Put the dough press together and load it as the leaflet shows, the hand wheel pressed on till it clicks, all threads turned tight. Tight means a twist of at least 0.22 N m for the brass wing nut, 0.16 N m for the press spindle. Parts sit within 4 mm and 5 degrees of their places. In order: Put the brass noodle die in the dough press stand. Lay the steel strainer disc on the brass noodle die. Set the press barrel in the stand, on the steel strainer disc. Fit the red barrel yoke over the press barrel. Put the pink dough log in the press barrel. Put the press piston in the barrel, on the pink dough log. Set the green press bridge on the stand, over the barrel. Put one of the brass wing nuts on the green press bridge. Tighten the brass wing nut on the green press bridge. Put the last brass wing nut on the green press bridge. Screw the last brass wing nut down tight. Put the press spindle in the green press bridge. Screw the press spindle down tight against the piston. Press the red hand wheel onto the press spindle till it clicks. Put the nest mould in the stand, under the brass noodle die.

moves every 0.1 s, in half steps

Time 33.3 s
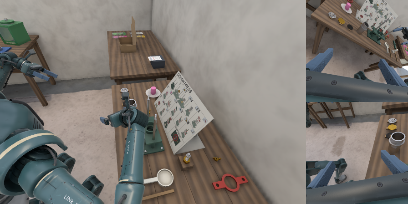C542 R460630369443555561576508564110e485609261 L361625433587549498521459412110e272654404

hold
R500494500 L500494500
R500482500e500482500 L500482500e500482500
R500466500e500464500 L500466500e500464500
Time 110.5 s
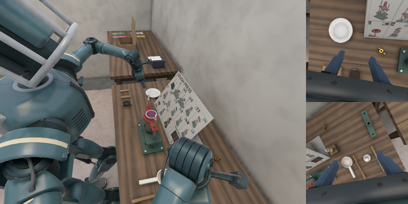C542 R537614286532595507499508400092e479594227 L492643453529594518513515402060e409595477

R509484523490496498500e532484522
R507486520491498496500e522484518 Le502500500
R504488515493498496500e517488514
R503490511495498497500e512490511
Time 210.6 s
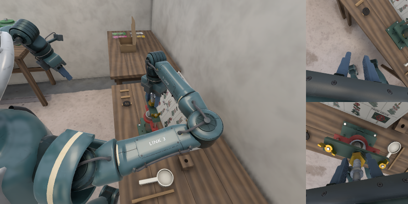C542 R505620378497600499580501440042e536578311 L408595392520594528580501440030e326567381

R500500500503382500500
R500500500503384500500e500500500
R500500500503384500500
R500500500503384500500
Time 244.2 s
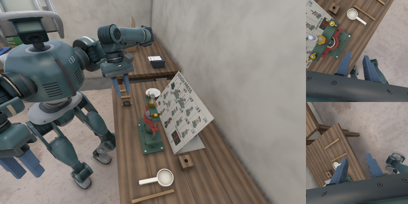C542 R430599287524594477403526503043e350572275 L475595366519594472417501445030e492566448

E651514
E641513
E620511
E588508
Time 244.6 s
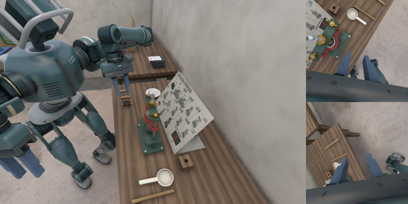C542 R430599287524594477403526503043e350572275 L475595366519594472417501445030e492566448

E552504
hold
hold
hold
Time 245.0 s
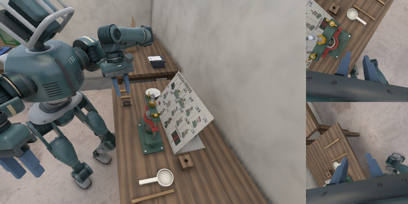C542 R430599287524594477403526503043e350572275 L475595366519594472417501445030e492566448

hold
hold
hold
R508508503498494500507 L505500518500498500526
R517516507498486500500 L515500539500496500500
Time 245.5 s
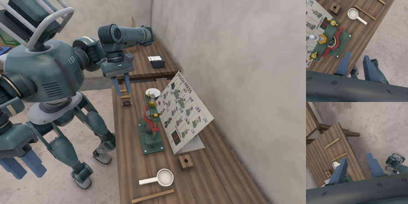C542 R431600287525594477403526500050e350572275 L476595369520594472417501444036e493567449

R531530511496476502500 L528500570500494500500
R542540517494470502500 L536500593500492500500
R548546518492464501500 L539500605500490500500
R550546518492462501500 L539500607502490500500
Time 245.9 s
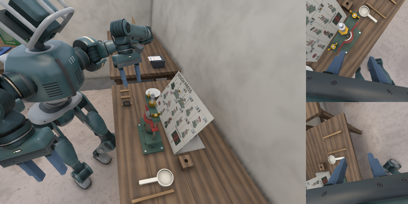C542 R438607290528594479405524480050e355573274 L482595385521594472420500440056e491571467

R550546518494464500500 L539500607502490500500
R550548520494464500500 L541500609502490500500
R550548520492462501500 L543502609502488500500
R550548518492462501500 L543504607502488500500
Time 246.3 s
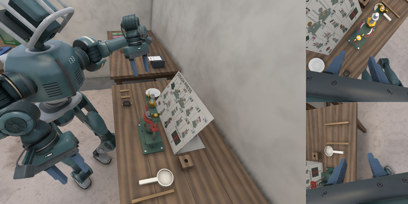C542 R450618294533593483415521451050e363575273 L492596411523594475426501433056e484578488

R550548518492462501500e538506501 L545510605500490500500
R548548520494462500500e538504503 L547518604500490500500
R548546520494462500500 L551526602502488500500
R548546520494464500500 L554534596502488500500
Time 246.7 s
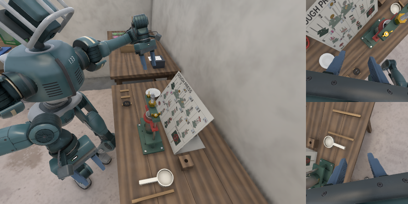C542 R459627298536593488430518431050e371576274 L500599430525594476430500428056e471586505

R548548518492464501500 L558540590500490500500
R548548518492464501500 L557548586500490498500
R548546520492464501500 L559554579500488498500
R550546520492462501500 L560560575500488500500
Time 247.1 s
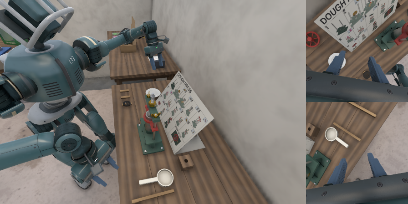C542 R470639302537592493453513413050e380580275 L514611450527594478437500423056e459591514

R548548520494462500500 L562564573500490500500e466512521
R548548520494464500500 L560568571500490498500e473512514
R548548520492464501500e549516516 L560568569500490498500e481508512
R548546520492462501500 L562566567500490498500e488502505
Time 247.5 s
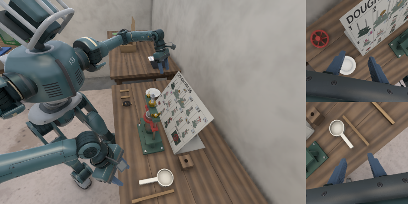C542 R480649306538593499478507403050e390584278 L527625465529594480442500418056e453593518

R548548520494462500500 L564568569500490498500e496500502
R546548518494464500500 L560570569500490500500e504500496
R546546518492464501500 L562568569500490500500e512498495
R546548520492464501500 L562566569500490498500e519498490
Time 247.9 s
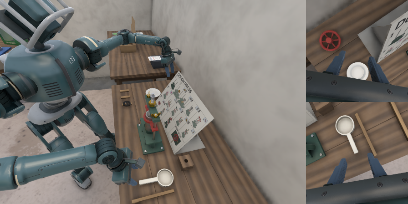C542 R490659310536593504505503400050e400589282 L540639480530593481448500414056e453593517

R542550517494466500500 L562568569500490498500e525500488
R533548513496474500500 L562568567500490498500
R519540506496486500500 L562568567500490498500
R506530503 L560568565500490498500
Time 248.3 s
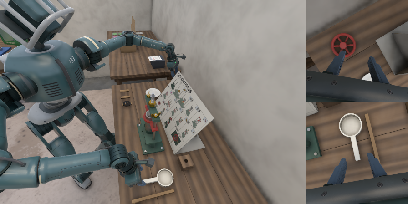C542 R496668312534594507521500402050e408596287 L552653495532593484455500411056e460593514

R500516500 L555568558500490500500
L546564546500492500500
L528552526
R500500498 L511536509500498498500
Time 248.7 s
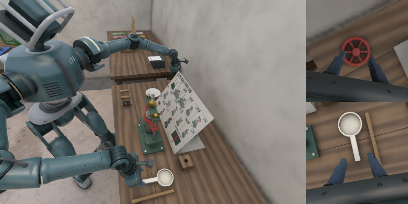C542 R496670313535594507521500402050e408597287 L560665503533593485459500409056e469595507

L502518500
L500506498
hold
hold
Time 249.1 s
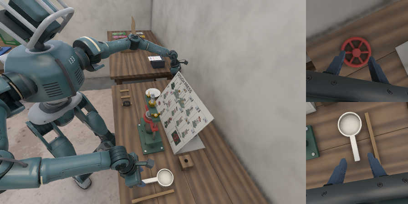C542 R496670312535594507521500402050e408597287 L560667503534593485459500409056e470596506

L502512498
L502528496
L503548494498500502500
L506558496e526512474
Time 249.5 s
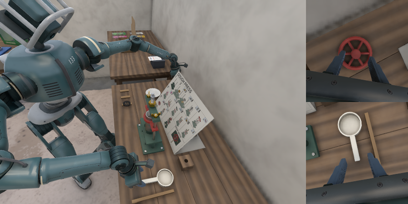C542 R496670312535594507521500402050e408597287 L561674502533593484459499409056e472598504

L506554496
L508540495
L504532498
L504522500
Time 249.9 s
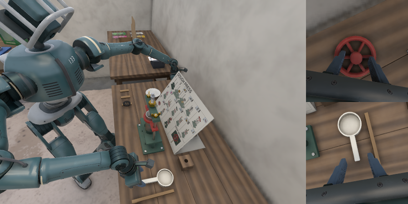C542 R496670312535594507521500402050e408597288 L562682502533593485459499409056e476601500

hold
L500502500
hold
L500500500500500500460
L500500500500500500460
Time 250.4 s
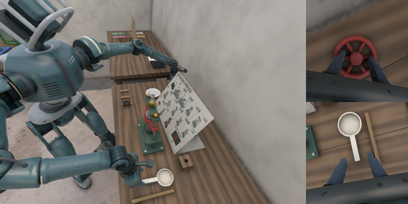C542 R496670312535594507521500402050e408597288 L563683502533593485459500409053e477602499

L500500500500500500460
L500500500500500500460
L500500500500500500465
hold
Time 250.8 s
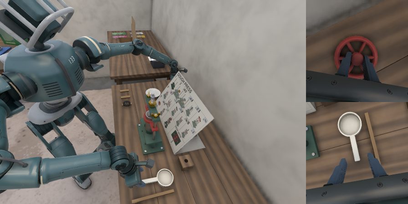C542 R496670312535594507521500402050e408597288 L563683502533593485459500409028e477602499

hold
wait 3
L500482500
L500460498
L497428490
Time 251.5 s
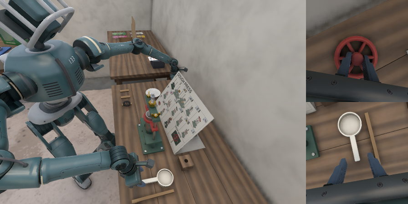C542 R496670312534594507521500402050e408597288 L562679502533593485459499409027e476600501

L492404477500502498500
L487392469500504498500
L485392467500504500500
L485394467500504500500
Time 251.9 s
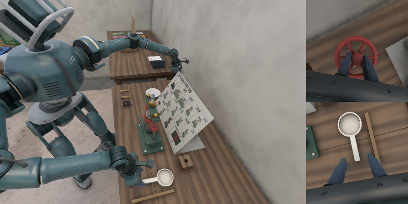C542 R496670312535594507521500402050e408597288 L560659496533593484457500410027e468594508

L487392465500504500500
L485392465500504500500
L485392463500504500500
L485394465500504500500
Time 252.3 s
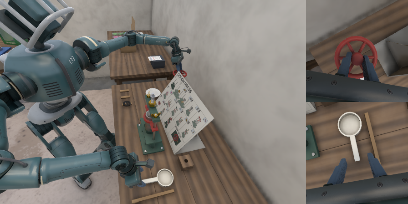C542 R496670312535594507521500402050e408597288 L556637489533593484455500411027e465592510

L485394463500506500500
L485394463
L485396463500504500500
L485396461500504500500
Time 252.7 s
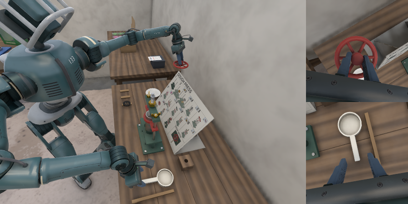C542 R496670312535594507521500402050e408597288 L553615482532593483452500412027e467589508

L482396457498504500500
L478404452498504500500e524470476
L473412442500506500500e522468476
L468422428e522472474
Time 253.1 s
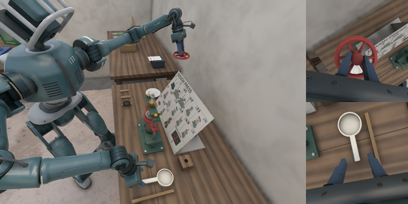C542 R496670312535594507521500402050e408597288 L548594471531593481449500414027e472584504

L463434417500506500500e520472474
L458450409
L454464403500506500500
L454480401
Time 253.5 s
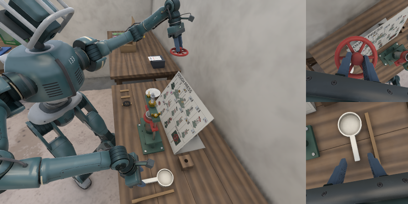C542 R496670312535594507521500402050e408597287 L540583453531593480446500416027e476579499

L453490398498506502500
L453496398
L451498398498504500500
L451500398500504500500
